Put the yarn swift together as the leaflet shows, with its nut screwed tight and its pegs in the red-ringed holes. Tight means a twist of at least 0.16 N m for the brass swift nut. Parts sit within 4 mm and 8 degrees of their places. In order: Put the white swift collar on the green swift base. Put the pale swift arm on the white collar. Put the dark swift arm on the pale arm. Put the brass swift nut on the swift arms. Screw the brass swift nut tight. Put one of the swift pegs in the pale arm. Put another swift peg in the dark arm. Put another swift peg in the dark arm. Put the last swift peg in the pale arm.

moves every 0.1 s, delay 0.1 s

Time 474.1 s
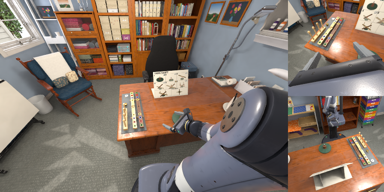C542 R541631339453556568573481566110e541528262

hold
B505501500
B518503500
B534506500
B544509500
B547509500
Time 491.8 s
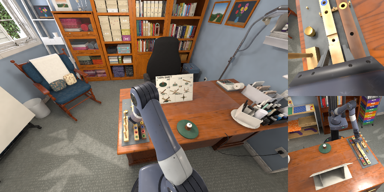C542 R480691381491582556599500516045e501563320

R501499500501501500460
R501500499500500500460
R501499499500500500465
hold
hold
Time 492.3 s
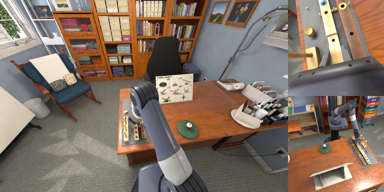C542 R480690381492582557599499515034e500564320

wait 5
R502499499
hold
hold
hold
R501488499
R502475498
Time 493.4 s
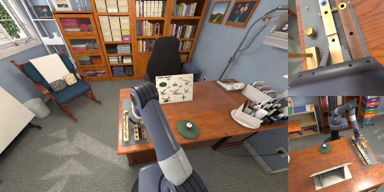C542 R480690381492582557599500515034e500564320

R505461495500500500500
R510455489500501500500
R523464478500507500500
R536478467500514500500
R544488465500519500500
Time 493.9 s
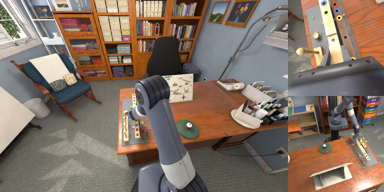C542 R485673376494582557599500511034e508549308

R549492467501522500500
R553495471501524500500
R555496476500524500500
R558496481500524499500
R560496485500524499500
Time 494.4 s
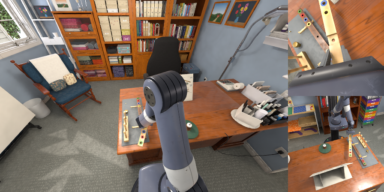C542 R511668359517582555596500471034e515541300

R560497490500524500500
R560498494500524500500
R559498498501523499500
R560497501501524499500
R560498504500524499500
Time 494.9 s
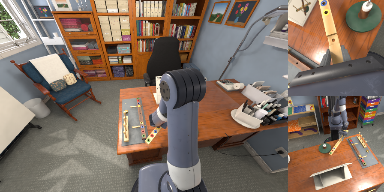C542 R542667354539582542574500433034e526539301

R560499506500524499500
R559499508501524499500
R556499510501524499500
R550499511500521499500
R542499511500517499500
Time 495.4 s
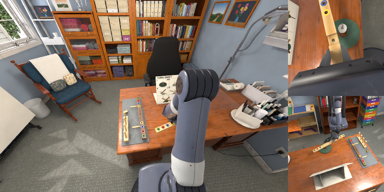C542 R573667357553582520537499407034e540542308

R530499508500512499500
R519500505500508499500
R509499502
R503499500501501499500
R500499499
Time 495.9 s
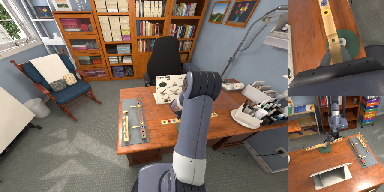C542 R587667361557582509517498402034e546546312

hold
R500499500
hold
R500499500
hold
R500499500
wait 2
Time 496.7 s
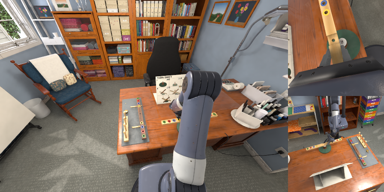C542 R587667361557581509517499401034e546546313

hold
R501501492
R503503485
R503504484
R502504486
R501504492
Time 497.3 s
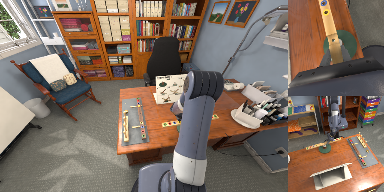C542 R588669356557582509517499401034e547546312

R501505497500501499500
R501506499
R500506500
R500503500
hold
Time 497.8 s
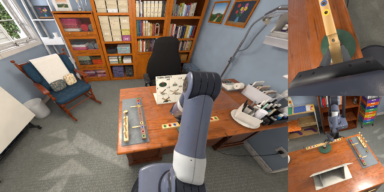C542 R588672354558581508516499401034e547547314

R500499499
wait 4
R500499499
hold
hold
R500500499
hold
R500502499
R500504499
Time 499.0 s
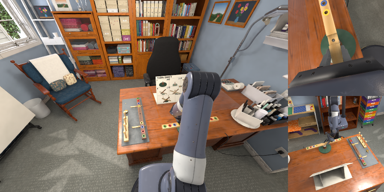C542 R588673354558581509516499401034e547548314

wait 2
R500499499
hold
R500500499
R500503499
R500506499
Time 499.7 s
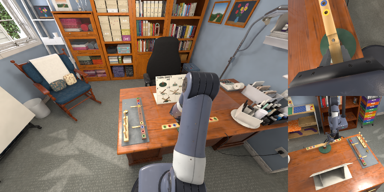C542 R588674354558581509516499401034e547549315

R500506499
R500505499
R500505499
R500504499
hold
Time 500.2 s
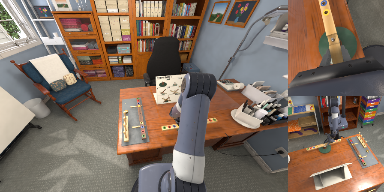C542 R588678354558581509517499401034e548551318

hold
R500501499500500501512
hold
R501500500500500500500
hold
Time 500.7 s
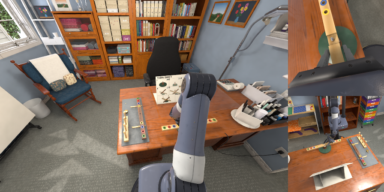C542 R588678354557581509517499401046e548551318

hold
hold
R500487499
R497474500500499500500
R483468504500492500500
R467470510500484500500
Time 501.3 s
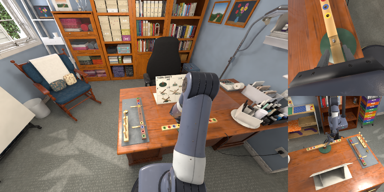C542 R587673355558581509517499401046e547548314

R452483515500476501500
R442498519500471501503
R437506521500468501500
R436508520500468501500
R435509520500467501500
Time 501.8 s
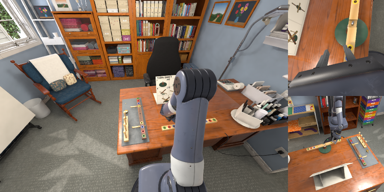C542 R561666363547582533558499419049e535542307

R435509519499467501500
R433510519499468501500
R431511520500467501500
R431513520500468501500
R433516518499470501500
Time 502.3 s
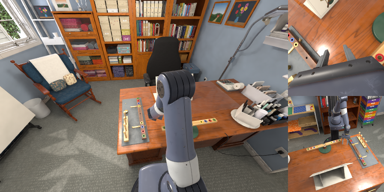C542 R525671374519583553594499467049e523545310

R439518515499473501500
R449518513500477501500
R465514509500483501500
R479509505500490500500
R491504503500496500500
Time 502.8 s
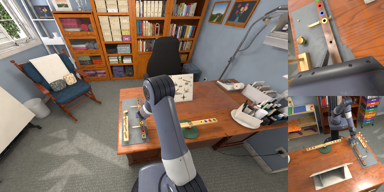C542 R496680382494583555599499512049e513554317

hold
hold
hold
hold
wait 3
R501508500500500501500
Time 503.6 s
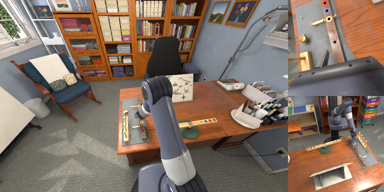C542 R494681383492583555599499515049e512555318

R501517500500500501497
R501520500
R501516499
R501510499
R501504500
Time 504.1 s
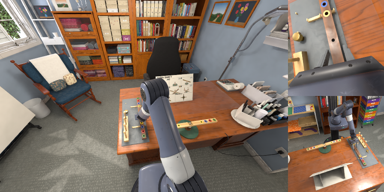C542 R494689383492584554599500515046e510561322

R501501500
R501500499
hold
R500499499500500500460
R500499499500500500460
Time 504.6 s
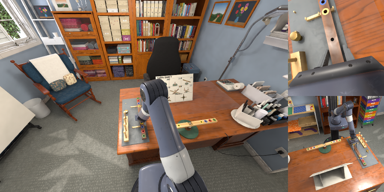C542 R494691383492583554599500515046e510562323

R501499499500500500460
hold
hold
hold
R501487499
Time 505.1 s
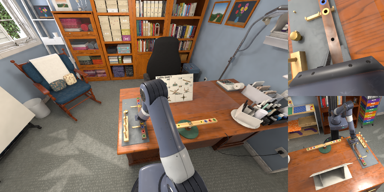C542 R494691383492584554599500515034e510562323

R501475499
R502471499
R504473497500499500500
R505474497
R505474497499500500500
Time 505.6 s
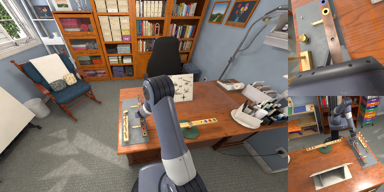C542 R495679382491584554599500516034e513554317

R511475493
R528474482499500500500
R544475473499500500500
R552480469499500500500
R554487470
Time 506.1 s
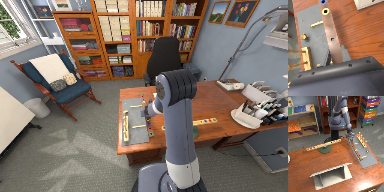C542 R509666373491585552599500516034e523542306

R557490471
R558492473
R559494475
R561496476
R561498479501500499500
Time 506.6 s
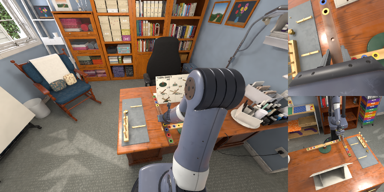C542 R539661359490585552599501516034e539535294

R562500482
R562502485
R562505487501501500500
R563508490
R560510493501500500500
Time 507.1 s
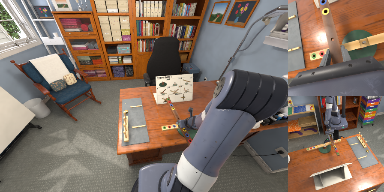C542 R572663350490584554599501517034e557535290

R554510495
R545509497
R531507499
R517504500
R507501500
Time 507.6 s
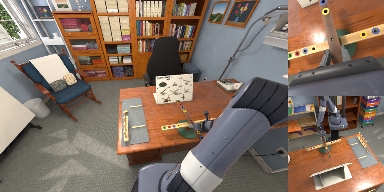C542 R595668348489584554599502517034e573542291

hold
hold
hold
R500499500501500500500
R500502499
R499510499
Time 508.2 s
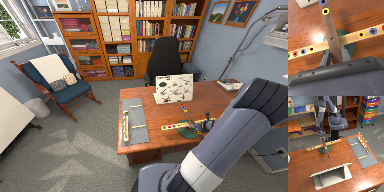C542 R596668348490583554599501517034e575543292

R499515499501500499500
R500514499
R500509499
hold
R499502499
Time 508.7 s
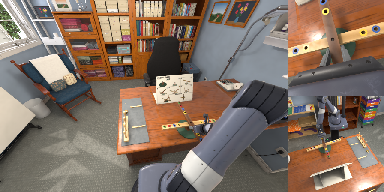C542 R596674348491582556599500517034e579546295

hold
hold
hold
R498499499
R498497499
hold
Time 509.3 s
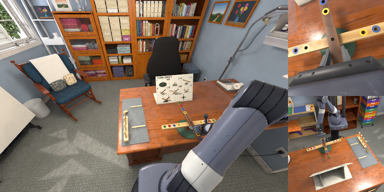C542 R596674348491582556599500517034e578546295

R499499500
R499502500
R500503500
R500502500
hold
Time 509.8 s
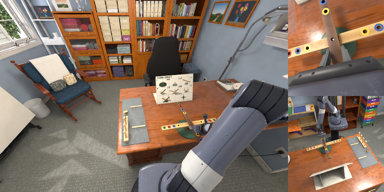C542 R596674348490583555599500517034e578546295

hold
R500499499
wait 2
R499499500
hold
R499499499
hold
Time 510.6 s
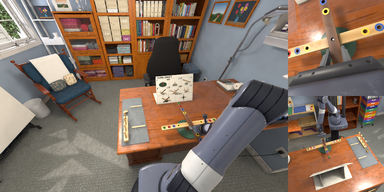C542 R595675348491583555599500517034e579547296

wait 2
R500500500
R501501500
R501503500
R500504500
hold
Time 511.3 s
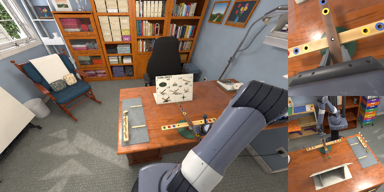C542 R596676348490583555599500517034e579547296

hold
hold
R500501499
R500503499
R500504499
R499503499
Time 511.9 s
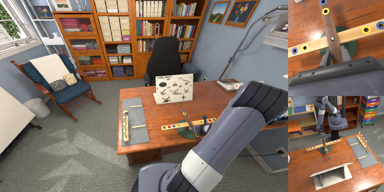C542 R596677348490583555599500517034e580548297

hold
hold
R500501500499500500512
hold
R500500500500500500500
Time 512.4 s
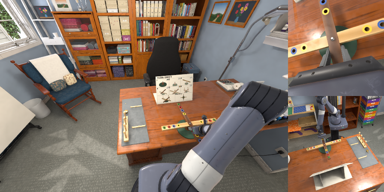C542 R596678348490583555599500516034e581549298

hold
hold
R499500499
hold
hold
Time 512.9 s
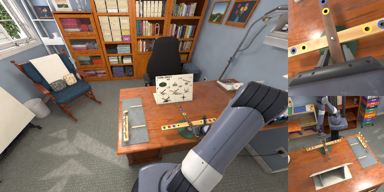C542 R596678348490583555599500516046e581549298

hold
R500487500
R498474501500499499500
R487465504501492497500
R474464509502483495500
R461475514502473494500
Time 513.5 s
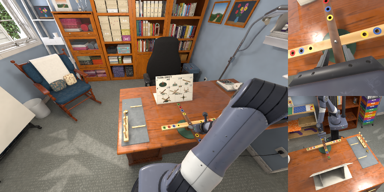C542 R593669349489583555598498521046e574543293

R451490517501467494503
R446498518501464494500
R447501517502463495500
R448502517502463495500
R449502516502463494500
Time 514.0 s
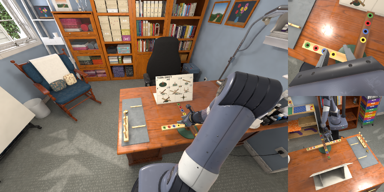C542 R568662357468584544568487573049e563540296

R449501515503464494500
R450501515504464495500
R451502515504464495500
R451502515505464494500
R450502515505463494500
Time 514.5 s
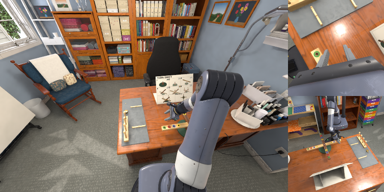C542 R542664366455587522505478597049e553543307

R451501516506463494500
R452502516506464494500
R451502516506465494500
R451502517507465494500
R450502518508465493500
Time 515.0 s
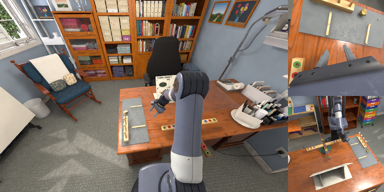C542 R515665375458591499440473575049e538550317

R450503518508465493500
R449504519508465493500
R448506520508465492500
R447509521509466492500
R446514521509467491500
